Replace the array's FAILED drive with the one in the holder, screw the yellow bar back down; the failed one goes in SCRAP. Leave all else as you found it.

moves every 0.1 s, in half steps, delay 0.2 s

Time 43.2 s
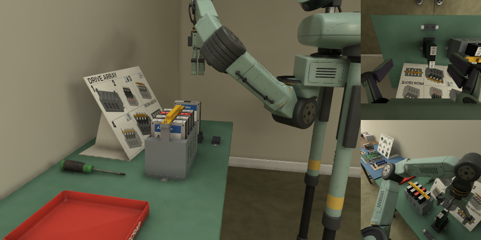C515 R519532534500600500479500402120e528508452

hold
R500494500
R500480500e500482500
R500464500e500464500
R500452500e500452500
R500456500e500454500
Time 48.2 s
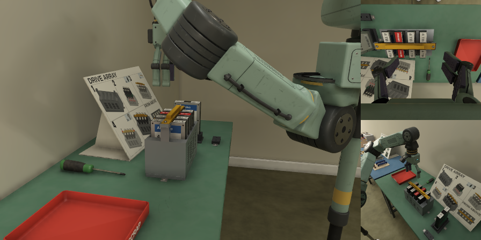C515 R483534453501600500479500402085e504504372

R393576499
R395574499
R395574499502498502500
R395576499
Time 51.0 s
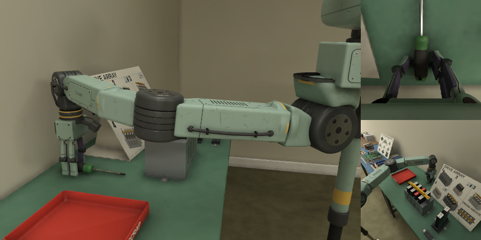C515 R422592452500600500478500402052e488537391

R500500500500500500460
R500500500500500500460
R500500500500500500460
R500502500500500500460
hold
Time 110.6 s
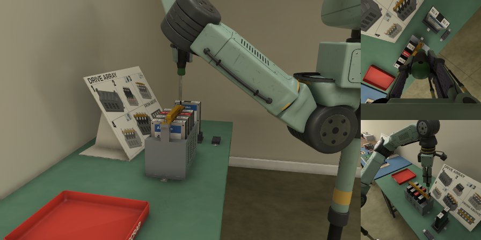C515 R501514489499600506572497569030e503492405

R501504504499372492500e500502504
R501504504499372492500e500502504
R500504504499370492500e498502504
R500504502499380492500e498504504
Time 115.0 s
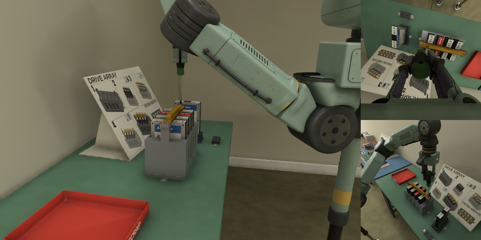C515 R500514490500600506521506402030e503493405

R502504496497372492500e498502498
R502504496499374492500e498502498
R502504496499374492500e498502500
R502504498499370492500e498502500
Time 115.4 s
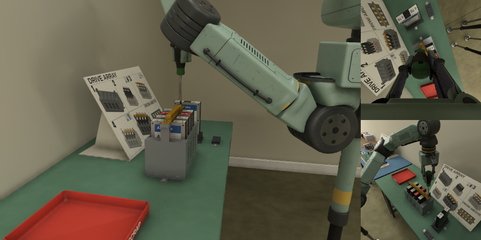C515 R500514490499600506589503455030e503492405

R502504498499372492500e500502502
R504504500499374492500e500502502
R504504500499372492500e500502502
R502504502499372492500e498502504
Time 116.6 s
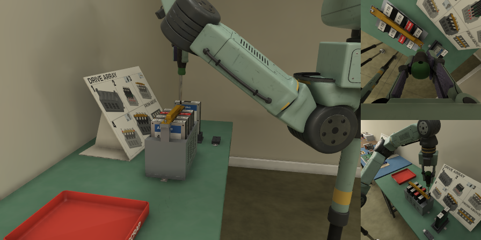C515 R501514490500600506449495586030e503492406

hold
hold
R500498500e497506506
R500492498500508500500e495508509
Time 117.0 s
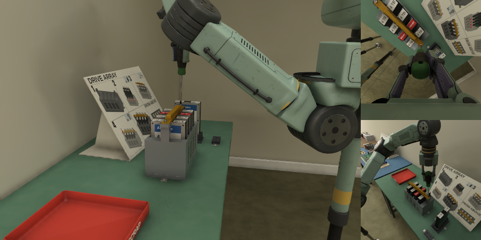C515 R501514491500600505448495585030e504492406

R500490498500548502500e486520514
R500494496499594506500
R500500496499620506500e480530514
R498500498499626506500e491516505
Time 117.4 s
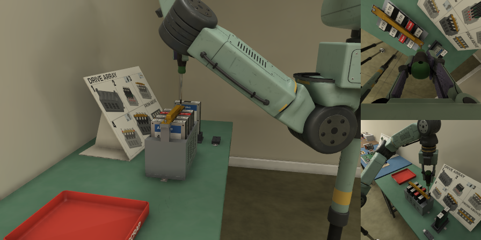C515 R501512490500600505478495597030e501496408

R498500498501626506500e498504500
R499498496501628508500e500500496
R496500498501626508500e500498496
R496500498499626506500e500498498
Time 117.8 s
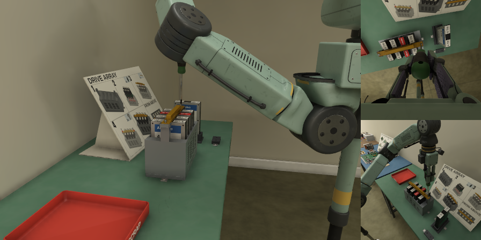C515 R501513489500600505571497570030e500498409

R496500500499624506500e500500500
R496500500501626506500e500500500
R496500501501628506500e500500500
R498498502501628506500e500498502
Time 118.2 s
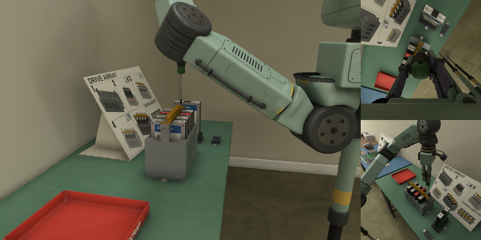C515 R500513489500600505600501490030e500498408

R498498504499628508500e501498504
R498500504499624508500e501500504
R498500504499624506500e502500502
R500500504501626506500e500500502
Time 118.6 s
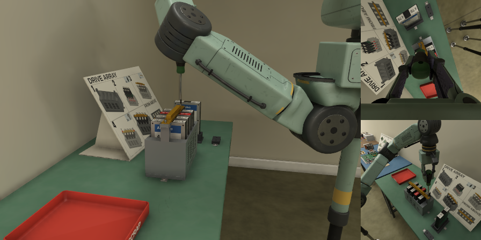C515 R500513490500600505563504422030e500498409

R502498502501628506500e500500502
R502500502501626506500e500500502
R502500502499626506500e501498504
R501500504499624508500e501498504
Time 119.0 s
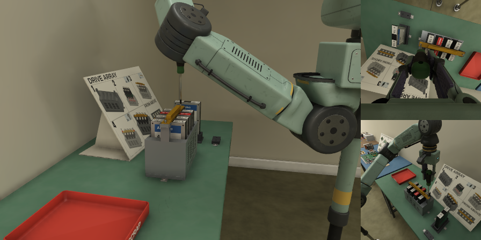C515 R500513490500600505478505403030e500498410

R504498502501628508500e501496504
R504500502501618506500e500500500
R502506500500576504500
R502512500500522502500
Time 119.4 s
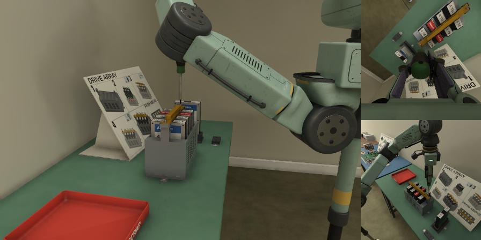C515 R500513491500600505408502461030e500498410

R500510500500456498500
R496506498499406494500e521468480
R494506497499378492500
R496504498499372492500e516476486
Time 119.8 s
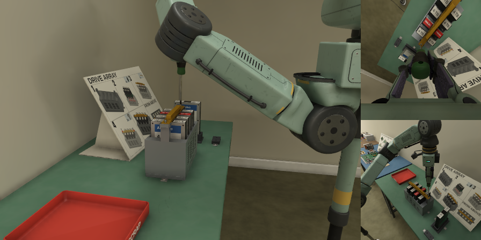C515 R500514491500600506428504430030e501496408

R499504496497372494500e502494496
R499504496497372492500e498502500
R499504496499372492500e498502498
R499504496499374492500e500502498
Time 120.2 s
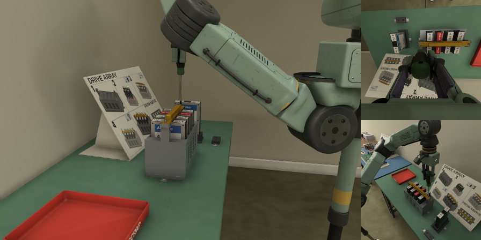C515 R500514490500600506510506401030e503492406

R500504496497372492500e500502500
R500504496497370492500e500502500
R502504496499374492500e498502498
R502504496499370492500e498502498
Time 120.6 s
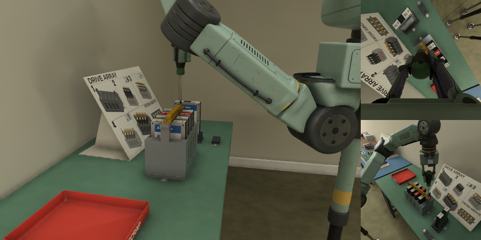C515 R500514490499600506584504445030e503492405

R502504498499372492500e498502500
R502504498499374492500e498502502
R504504500499372492500e498502502
R504504500499370492500e500500502
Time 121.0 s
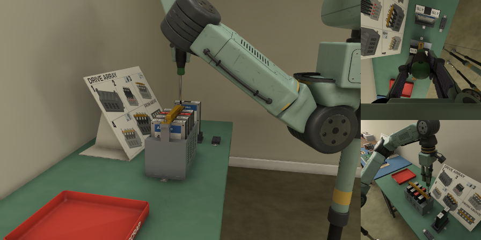C515 R501514489499600506595499531030e503493405

R502504502499372492500e500500502
R502504502499372492500e498504502
R500504502499372492500e498504504
R500504502499370492500e498502504
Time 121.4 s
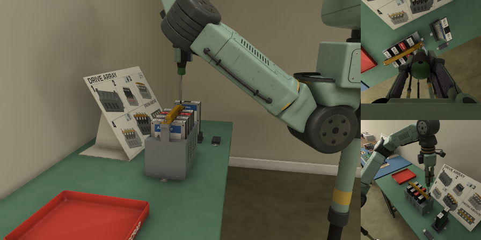C515 R501514490499600505535495594030e503492405

R500504502499374492500e500502504
R500504502499380494500e500502504
R500504502499420496500
R500504502498466498500
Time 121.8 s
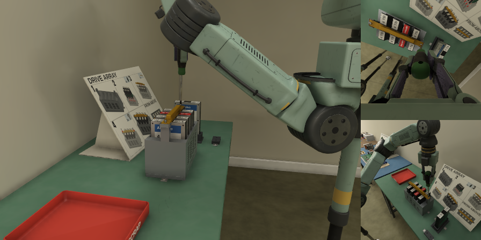C515 R501514490500600506461495592030e503493406

hold
R498504500
hold
R498498500e495506505
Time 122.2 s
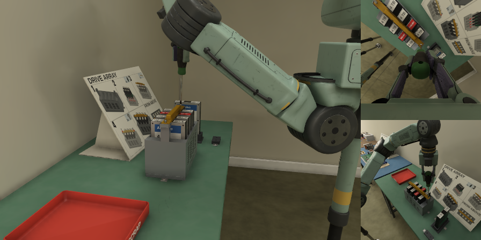C515 R501514491500600505448495585030e504492406

R500492500498508500500e495508509
R500490498500548502500e486518514
R500494496499594506500
R499498496501622506500e480530514
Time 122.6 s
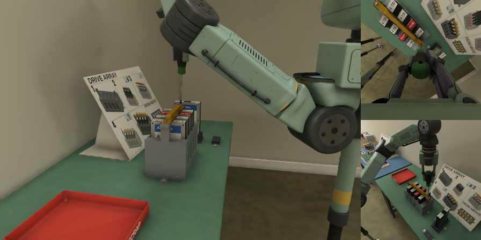C515 R501512490500600505468495595030e502494407

R498502498499626506500e491516507
R498500498499628506500e498504500
R499498496501626508500e500498496
R498498498501628508500e500500496
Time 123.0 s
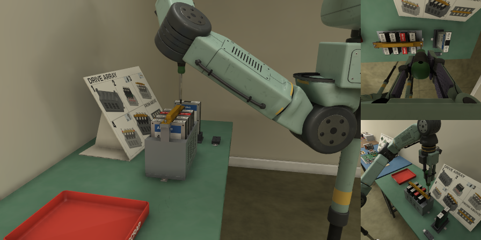C515 R501513490500600505543496590030e500498409

R496500498501628506500e500500498
R496500500499626506500e500500500
R496500500499626506500e500498500
R498500502501624506500e500498500
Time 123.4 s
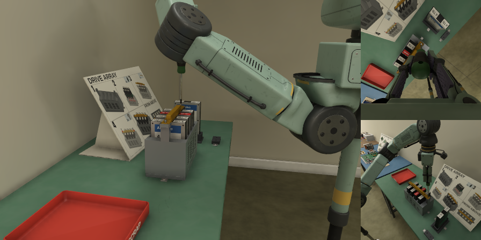C515 R500512489500600505598499521030e500498409

R498500502501628506500e500500500
R498500502501628508500e502498502
R498500504499628508500e501500504
R498498504499626506500e501498504
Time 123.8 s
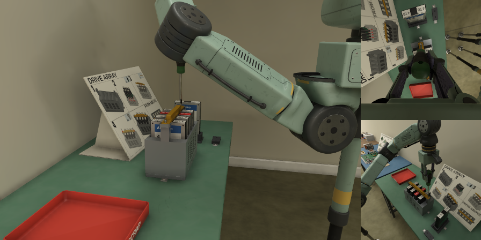C515 R500513490500600505579503438030e500498409

R500498504499628506500e500500504
R502500502501626506500e500500502
R501500504501626506500e500500502
R501500504501626506500e502500502
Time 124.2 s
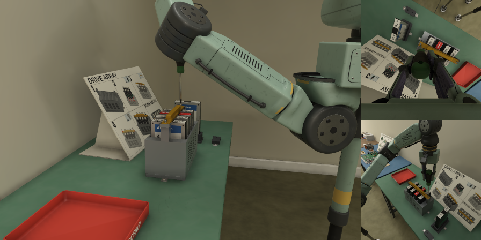C515 R500513490500600505490505401030e500498410

R502498502499628508500e502498502
R504500500499628508500e502500502
R504500500499618506500e500500502
R504508502500578504500
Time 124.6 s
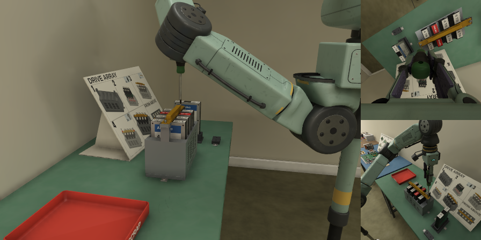C515 R500512491500600505423503437030e500498410

R500512502500524500500
R498510500500456498500e508486485
R496510500501404494500e519470474
R496510500501380494500e521470476
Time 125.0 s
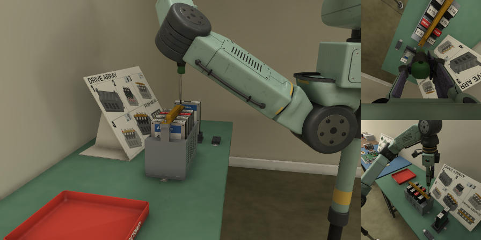C515 R500513491499600505415502447030e500497410

R496510500499372492500e512484485
R494510497499370492500e503496492
R494510497499370492500e499502494
R496510498499370494500e497504496
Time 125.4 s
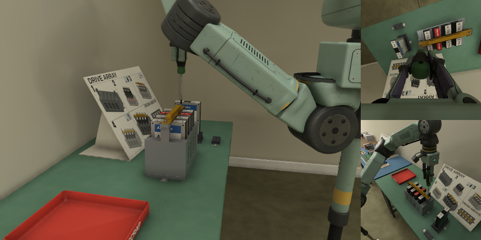C515 R500513490500600505476505403030e504492406

R498510498499368494500e497502496
R499510496499370494500e499502496
R499510496499372492500e499504496
R499510496497372492500e498502498
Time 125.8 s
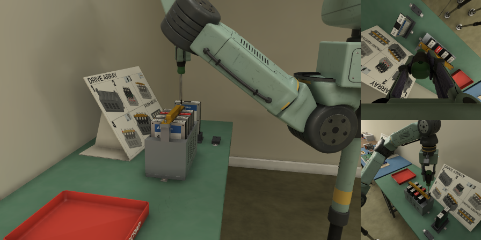C515 R500513490500600506569505428030e503492405

R500510498497370492500e498502500
R502510498497368492500e498502500
R502510498497372492500e498502500
R502510498497370492500e498502502
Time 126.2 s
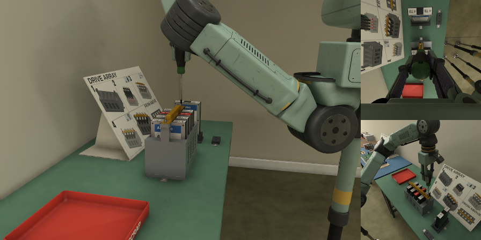C515 R500513490499600506600501497030e503492405

R502510500497372492500e498504504
R500510500497370492500e498504504
R500510502497372490500e498504504
R500510502497368490500e498504504
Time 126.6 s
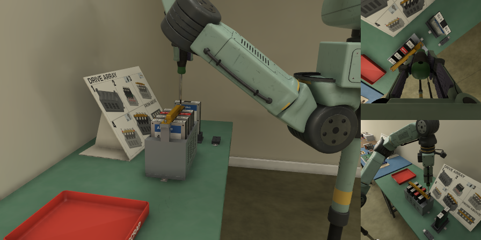C515 R501513490499600506565496576030e504492405

R500510502497368492500e497504506
R500510502497372492500e498504504
R498510502497378492500e498504504
R498510502497420494500e498504504
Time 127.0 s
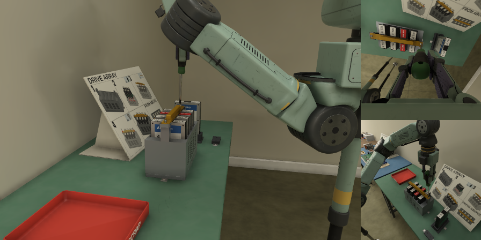C515 R501513490499600506481494598030e503492406

hold
hold
hold
R498502500
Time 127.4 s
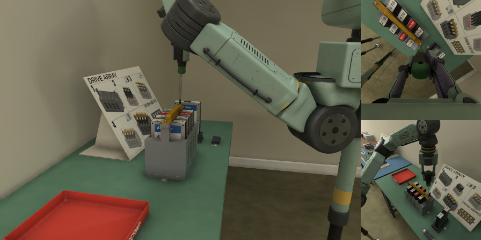C515 R501513491499600506449494586030e504492406

R498496500498508498500
R500494498498548502500e486520514
R500496496499594506500
R499500496501620506500e480530514
R498502498499626506500e492514503
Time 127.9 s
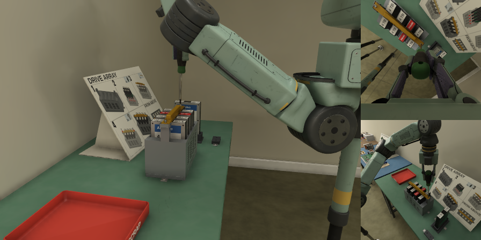C515 R501512490500600505479495598030e501496408

R499500496499626506500e500502498
R498498498501624508500e500498496
R496498498501626506500e500500496
R496500498501624506500e500498498
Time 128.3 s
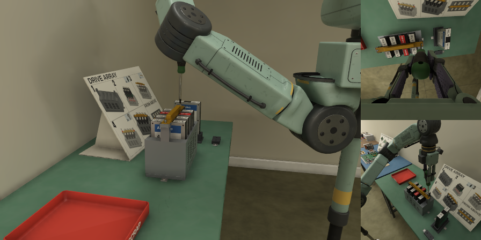C515 R501512490500600505563496577030e500498409

R496500500499624506500e500500500
R496500501501626508500e500500500
R498500502501626506500e500500500
R498500502499624506500e500502500
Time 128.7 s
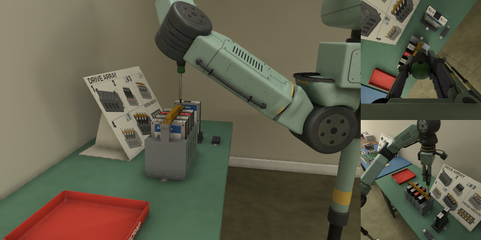C515 R500512489500600505599499510030e500497409

R498498502499628506500e502498502
R498500504501628508500e502498502
R500500504501628506500e500500502
R500500502501628506500e500500504
